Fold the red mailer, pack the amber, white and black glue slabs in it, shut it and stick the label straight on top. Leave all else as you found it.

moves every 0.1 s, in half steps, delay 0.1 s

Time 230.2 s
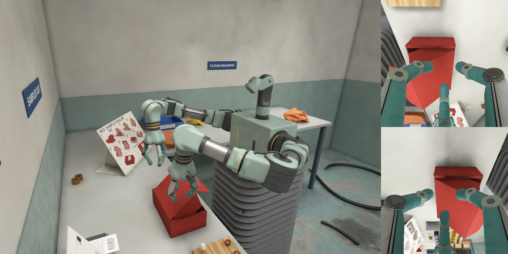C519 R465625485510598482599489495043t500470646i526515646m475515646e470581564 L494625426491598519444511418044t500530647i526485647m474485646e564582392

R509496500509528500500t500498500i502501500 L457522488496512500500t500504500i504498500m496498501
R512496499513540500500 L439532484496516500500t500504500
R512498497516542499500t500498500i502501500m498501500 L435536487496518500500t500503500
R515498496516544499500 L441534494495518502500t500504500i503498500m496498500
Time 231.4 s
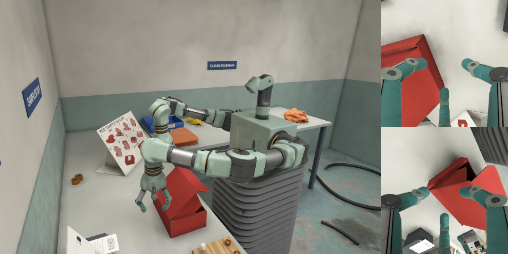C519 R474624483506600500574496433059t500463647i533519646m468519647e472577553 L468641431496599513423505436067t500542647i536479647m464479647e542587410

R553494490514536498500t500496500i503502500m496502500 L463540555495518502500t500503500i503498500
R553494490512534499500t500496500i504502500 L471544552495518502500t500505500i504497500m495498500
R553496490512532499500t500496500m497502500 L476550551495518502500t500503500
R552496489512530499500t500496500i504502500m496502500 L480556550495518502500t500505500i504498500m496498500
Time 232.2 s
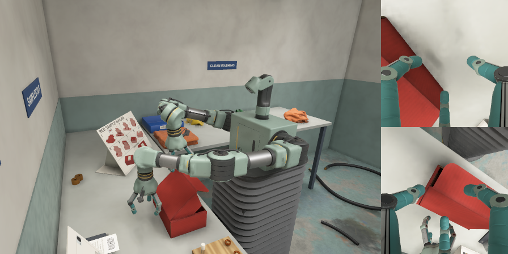C519 R490625480510599511545505411074t500455647i539522646m461522647e474576542 L459658447497600507412501453085t500551647i544475647m456475647e530596426

R508546506 L519530516
R505534504 L518518509
hold
R502504501
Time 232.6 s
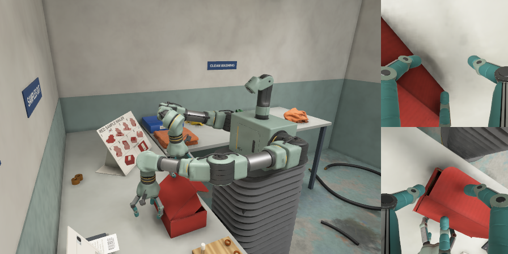C519 R491632481510599511545505411074t500455647i539522646m461522647e473582542 L461664450497600505410500456087t500552647i545474647m455474647e530599425

hold
hold
R507510503493500514500
R511522505487500527500
R511532505482500538500
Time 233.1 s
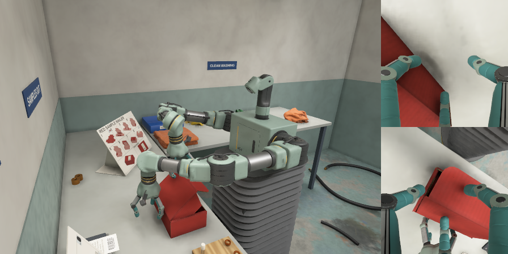C519 R491632481508599510545505411074t500455647i539522646m461522647e472583543 L461664450497600506410500456087t500552647i545474647m455474647e530599425

R505536503481500540500 L504496502
R493538497485500532500
R483538490490500522500
R476536486
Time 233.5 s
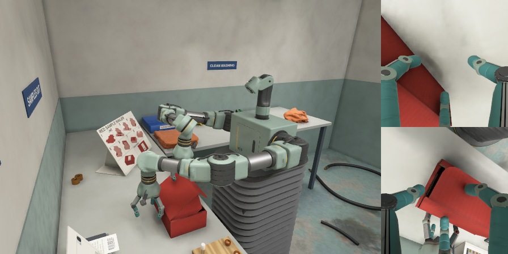C519 R491638481487599500543506410075t500455647i541523646m461522647e472585545 L461664450497600506410500456087t500552647i545474647m455474647e530599425

R479534488501500507500i497501501
R494534495501502516500
R510534502502502523500t500501500i497501500m501499500
R523526507510502511500t500501500i494500500m500500501 Lm500499500
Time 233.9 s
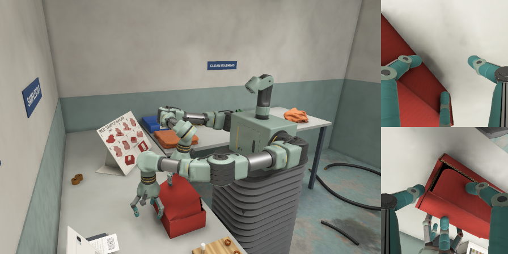C519 R488645479481598499543507410077t500455647i543523647m461522647e471588544 L461664450497600506410500456087t500552647i545475647m455475647e530599425

R525516508520502492500i497501500m501499500 Li501499499m500498499
R523512507527504475500t500504499i493498499m508497499
R521512508531502468500t500508499i490495498m514495498 Lm500498499
R515516505530500465500t500509499i489494498m516494498
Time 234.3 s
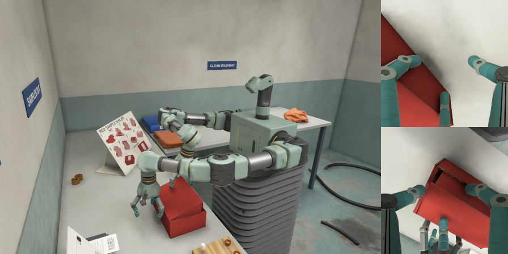C519 R491648480480598507542515410076t500456646i540523647m458521647e472588539 L461664450497600506410500456088t500552647i545474646m455474646e530599425

R512516503527500466500t500497501i500500501m501502501 Lm500501501
R506512501518500476500i504502501m495505501 Li499500501
Rm492507502
Rt500497500m493507501
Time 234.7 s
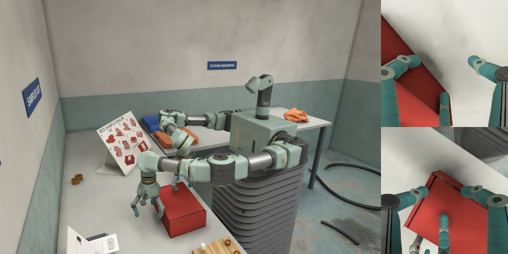C519 R493651481498598522544520413064t500459647i535521647m466518646e473590535 L461664450497600506410500456089t500552647i546474646m455474647e530599425

Rm493507501
hold
Rm493507501
R502486501 L499484497
R501464503 L494460493
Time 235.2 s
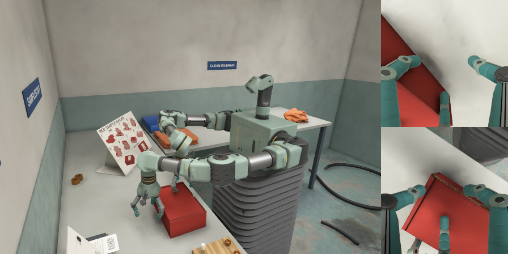C519 R493651481500597523545521413071t500456647i538522647m463521646e474590534 L461663450497600506410500456088t500552647i545474647m455474647e530599425

R495440524 L490442484499504502500t500498500i498502500m502501500
R488426558m502498500 L488442474493510506500t500494499i493505499m507504499
R478424592m504496499 L488454465487518509500t500499500i499500500m500500499
R473434611 L488470456479526512500t500493499i492504499m508504499
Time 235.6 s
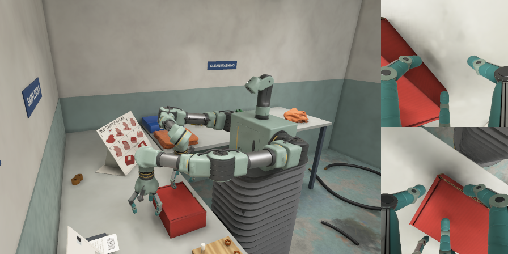C519 R492644484500597523545521413077t500456647i538522647m457527647e473585538 L459657447496600505409499458084t500550647i543475647m457475647e530595426

R469444620 L487478449475532515500t500498500i499500500m501501500
R467454624 L486486445474534517500t500494499i493504499m507504499
R467462626m501499500 L486484445474534517500t500498500i499501500m502501500
R466470628 L488484446474534517500t500496500i494504500m506503500
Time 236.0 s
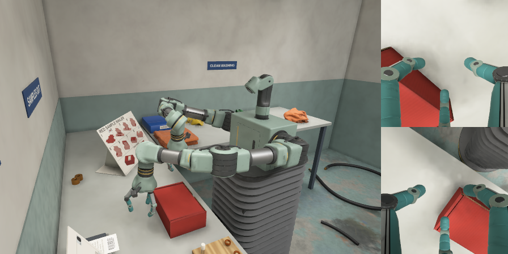C519 R486634503499597522545520413073t500456647i538522647m461523646e471578558 L456652439489599493404487474073t500545646i538478646m461478646e531591424

R472478606 L490484447473534516500t500498501i499501501m501501501
R483488567 L489484448473536516500t500496500i495503500m505503500
L488484446474536517500t500491499i489506498m511506498
L488484446474534517500t500498500i498501500m502501500
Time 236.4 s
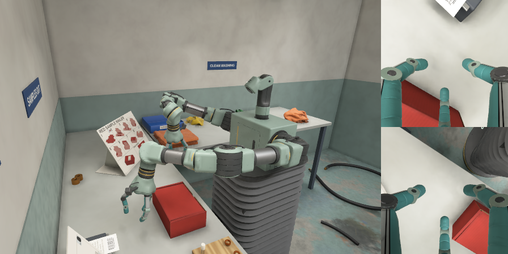C519 R481630522499598522545520413073t500456647i538522647m462522646e473575578 L454650430477596482403476497065t500541646i535480647m465480647e535588419

L489486444474534517500t500494499i493504498m507504498
L489486448474534518500t500500501i503498501m497498501
L489484448474534518500i499500500m501500500
L489484448474534517500t500495499i493504499m506504499
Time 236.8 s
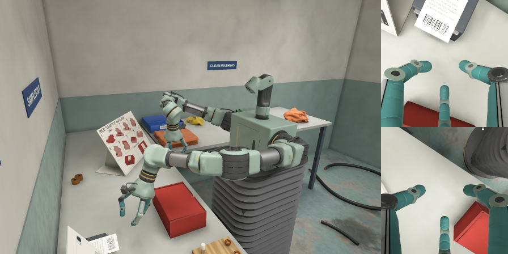C519 R481630522499597523545521413073t500456647i538522647m462522646e473575579 L451648420464589474407468520051t500535646i528484645m472484645e539587413

L488484446474534517500t500498500i501500500m499500500
L488484446474534517500t500494499i495503499m505503499
L488486446474536517500t500499501i500500501m500500501
L488486446474536517500t500497501m502501501
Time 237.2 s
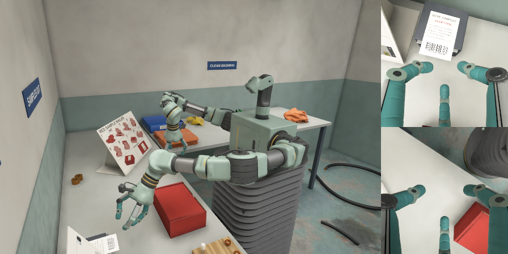C519 R481630523499597523545521413073t500456647i538522647m462522646e473575579 L448645411450581469417465543047t500533646i527485645m473485645e544588407

L490488455478528514500t500496499i495503499m505503499
L496490471487518509500t500498500i500500501m501500501
Lt500495499i494503499m505503499
Lt500501501i502499501m498499501
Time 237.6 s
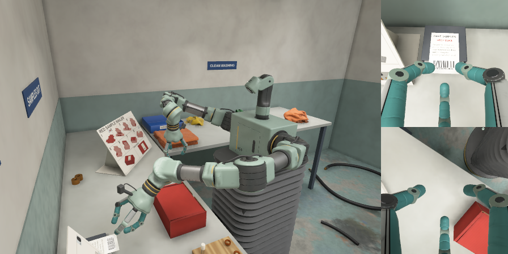C519 R481630522499597523545521413073t500456647i538522647m462522646e473575579 L445644403438573469429465561039t500529646i523487646m477487645e549590402

hold
hold
L496520498
L488542497500502500500
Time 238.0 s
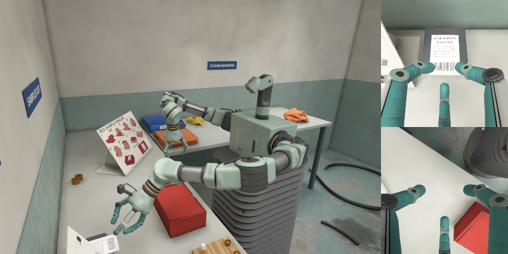C519 R481630522499597523545521413073t500456647i538522647m462522646e473575578 L445643403437572470430465562041t500529647i524486646m475486646e549590401

L487558496
L487554496
L484538492
L478522490
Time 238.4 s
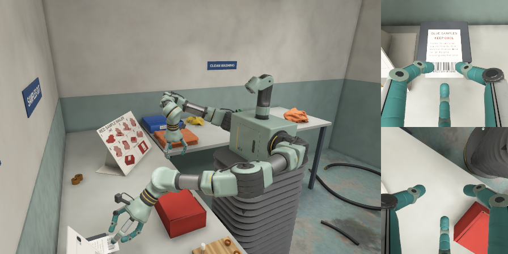C519 R481630522499597523545521413073t500456647i538522647m462522646e473575578 L443652402437572470430465563042t500529647i525486646m475486646e547595402

L477510489
L478502490t500497500i498501500m502501500
Lt500496499i496502499m504502499
Lt500497500i498501500m502501500
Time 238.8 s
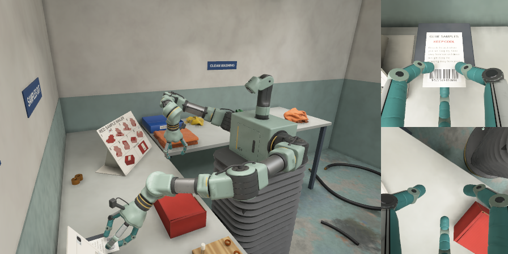C519 R481630522499597523545521413073t500456647i538522647m462522646e473575578 L438655400437572470430465563040t500528647i524486646m476486646e544599405

L504496502i498501500m502501500
L507496503t500495499i495503498m505503498
Lt500495500i497502500m503502500
L508496502i497502501m503502501
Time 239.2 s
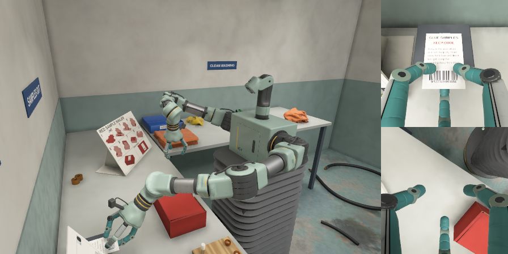C519 R481630522499597523545521413073t500456647i538522647m462522646e473575578 L438655400437572470430465563031t500524646i520488645m479488645e544599406

L508496502t500497501
L508498502t500496501i497502501m503501501
L507498503t500495500i495503500m504502500
L507498503t500495500i495503500m505503500
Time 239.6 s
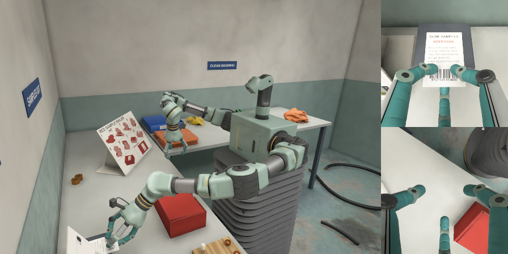C519 R481630522499597523545521413073t500456647i538522647m462522646e473575578 L439654400437572470430465563024t500519647i518490647m482489647e544598405

L507498503t500495500i495503500m505503500
Lt500495500i495503500m505503500
L506498501t500495500i495503500m505503500
L506498501t500497499i496502498m503502498
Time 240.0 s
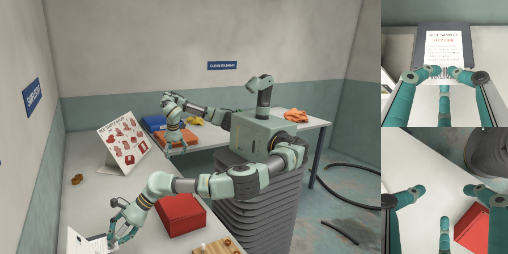C519 R481630522499597523545521413073t500456647i538522647m462522646e473575578 L440655401437572470430465563013t500513647i513493647m487492647e545598405

L507500503t500496498i492504496m507504496
Lt500494496i490505494m510505494
Lt500493496i490504494m510506494
L508500502t500493496i491503495m510506494
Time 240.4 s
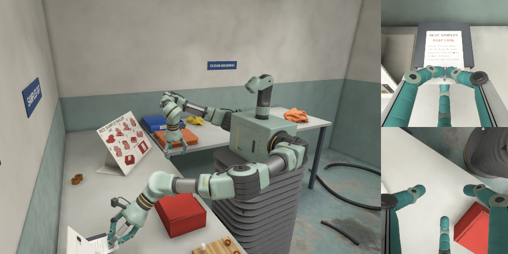C519 R481630522499597523545521413073t500456647i538522647m462522646e473575578 L440654401437572470431465563006t500511646i508498645m489493646e545598404

L506492501t500493496m510506494
L504480500t500493497
L503468499
L499456497
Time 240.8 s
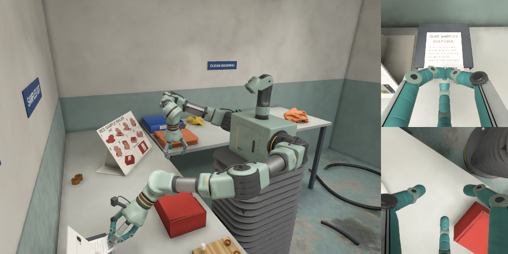C519 R481630522499597523545521413073t500456647i538522647m462522646e473575579 L440653401437572470431465563001t500509645i507499643m492495645e545598404

L497446496
L493438497t500496498i495501498m505503497
L491426496t500497499i497500499m503503498
L491416496
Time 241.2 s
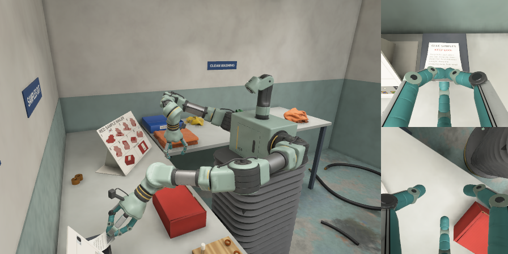C519 R481630522499597523545521413073t500456647i538522647m462522646e473575579 L439644400437572470430465563000t500508645i506498644m493495644e545593405

L493402497
L496402498i496501499m504503498
L500426500
hold
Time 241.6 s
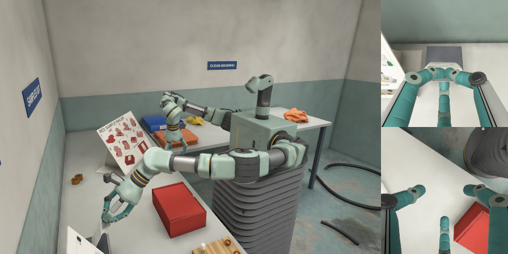C519 R481630522499597523545521413073t500456647i538522647m462522646e473575578 L437629400437572470430465563000t500508645i506497644m492495645e544586407

hold
L503494499t500496498m505503497
hold
hold
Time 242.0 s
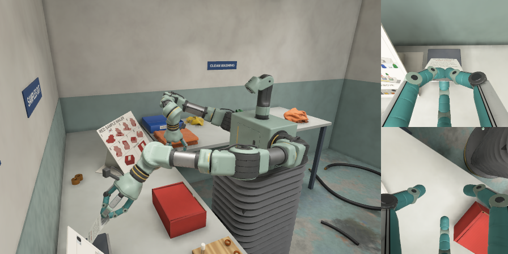C519 R481630522499597523545521413073t500456647i538522647m462522646e473575578 L437627400437572470430465563000t500508645i506497644m492495645e544583408

hold
hold
hold
L504498500
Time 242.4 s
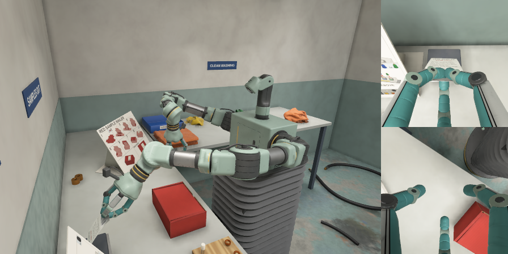C519 R481630522499597523545521413073t500456647i538522647m462522646e473575578 L437627400437572470430465563000t500508645i506497644m492495645e544583408

hold
hold
L532496535502500496500
L559494570503500493500
L581494599505500489500
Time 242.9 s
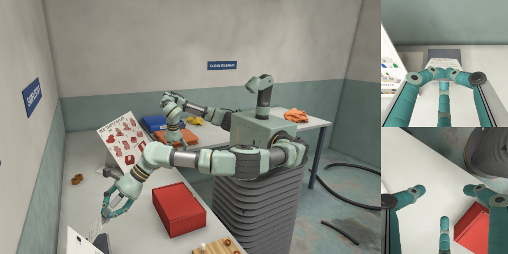C519 R481630522499597523545521413073t500456647i538522647m462522646e473575578 L438627400438572470430465563000t500508645i506497644m492495645e545583407

L588494608506500487500i495502498m505504497
L588496608506500487500t500495498i494502497m506505497
L587496610506500487500t500494497i493503496m508505496
L588496608506498487500m508505495
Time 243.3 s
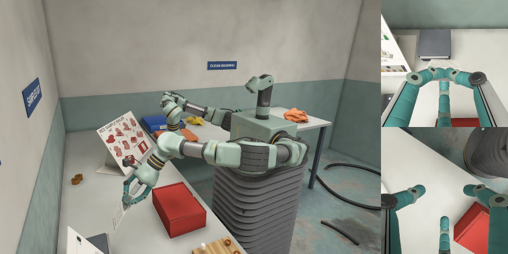C519 R481630522499597523545521413073t500456647i538522647m462522646e473575579 L451626418442577473428468562000t500508645i506498644m492495645e550575405

L587496610507498486500t500493497i492503496
L587496610507500486500m508505495
L587496610507500486500
L588496608506500487500
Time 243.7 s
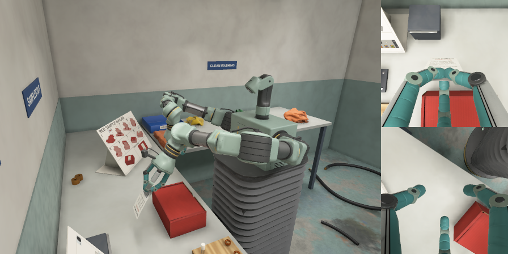C519 R481630522499597523545521413073t500456647i538522647m462522646e473575578 L466626436448582475426471560000t500508646i506497644m493495645e551569407

L586496608506500487500i492504496m509506495
L586496608507500486500
L582496601506500487500t500494497i493503497m508505496
L560496573504500491500t500493496i492504495m509506494
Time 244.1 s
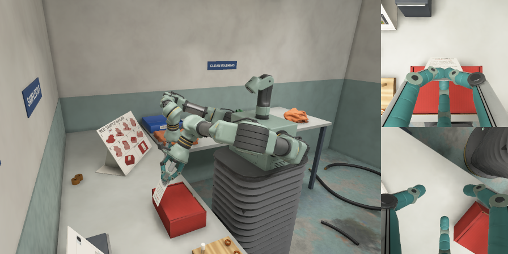C519 R481630522499597523545521413073t500456647i538522647m462522646e473575578 L480626454454586478424474559000t500508646i506498645m493495645e549564412

Lt500494497i493503496m508505495
Lt500496498i495502498m505504497
L504498502501500498500
L503498499
